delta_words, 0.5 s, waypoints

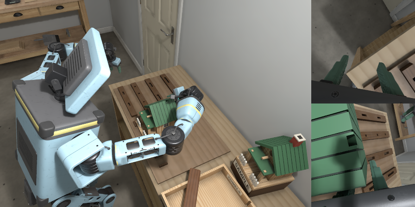R 86 905 880, -54 68 50, -29 -71 65, 28. L -296 979 1255, 7 98 20, 91 1 -40, 59. Base. Camera 1923, 0 73 68, 100 0 0

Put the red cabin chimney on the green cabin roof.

R right 40 up 40 near 20 tipaway 0 L left 1 near 1 tipaway 0 B500500500
